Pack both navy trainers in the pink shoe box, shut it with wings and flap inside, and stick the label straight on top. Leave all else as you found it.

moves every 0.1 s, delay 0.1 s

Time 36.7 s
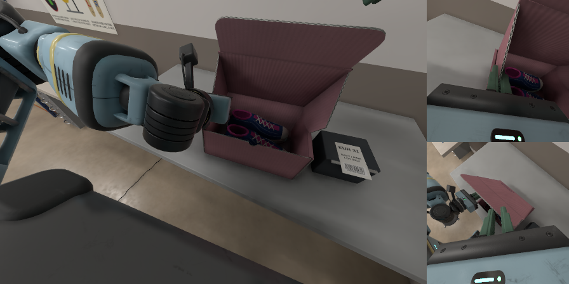C551 R539501315456573553577501563014e612511248 L503556334530544585595499467002e417519317

R468510532502494501500
R473523530501497501500e483507519
R478529523501500500500
R480526507501503500500
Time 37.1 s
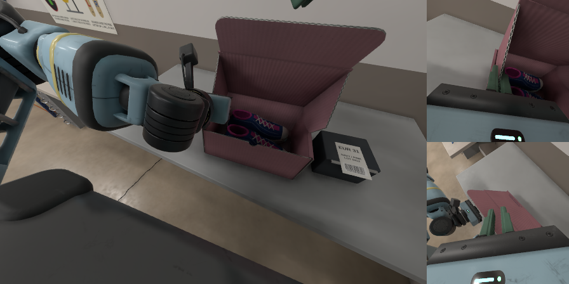C551 R528509325454572552575500566014e604513257 L503556334530544585595499467002e417519317

R481520492502505501500
R486517483503509502500
R491520480503512503500
R492524482503514502500
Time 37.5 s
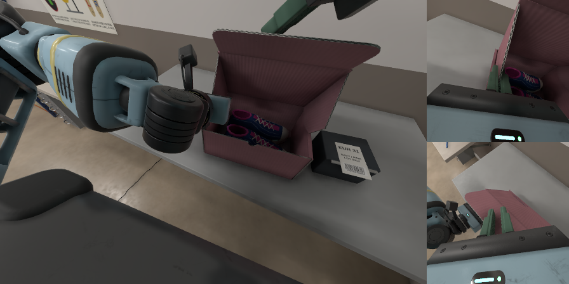C551 R522518320460569560583500556014e606515256 L503556334530543585595498467002e417520317

R494528486503513502500
R496531492502510502500
R498533498500506501500
R503533507499503500500
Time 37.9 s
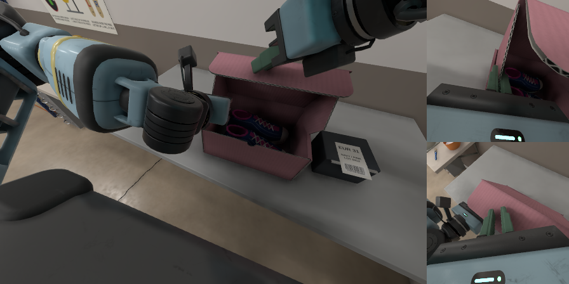C551 R521530317468565570591499542014e608518256 L503557334530542585595498467002e417520317

R505533512
R507528515
R507521516
R504510507
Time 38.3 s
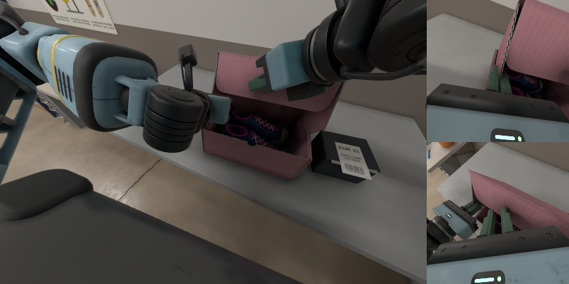C551 R523539323468565569591500542014e609524257 L503556334530544585595498468002e417520317

R499498495e499494499
R496488488e498487498
R496481487e497485498
R497480490
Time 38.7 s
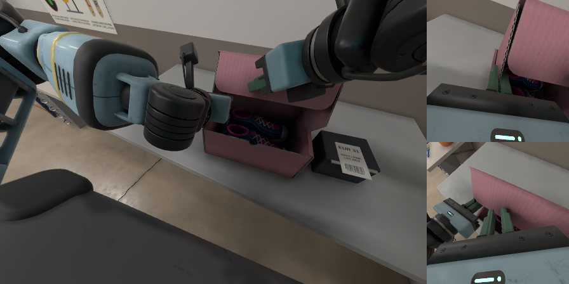C551 R521535318468566568591500542014e609521256 L503556334529544585595499468002e417519317

R498482494
R499489498
R500496499
hold
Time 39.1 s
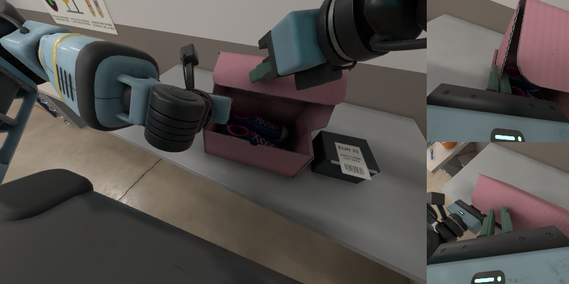C551 R521530316468566568591500542014e608518256 L503557334529544585595499468002e417519317

hold
L500500500500500500512
hold
hold
